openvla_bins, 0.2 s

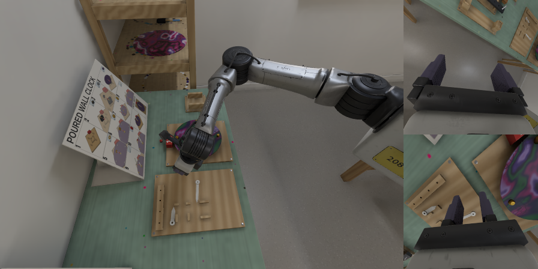R -69 108 657, -34 48 81, 37 -73 58, 35. L 402 382 191, -59 48 65, -31 -88 37, 94. Base. Camera 659, 1 -62 -79

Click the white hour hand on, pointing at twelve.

119 161 105 131 86 98 94 128 128 128 128 128 128 255 128 128 128
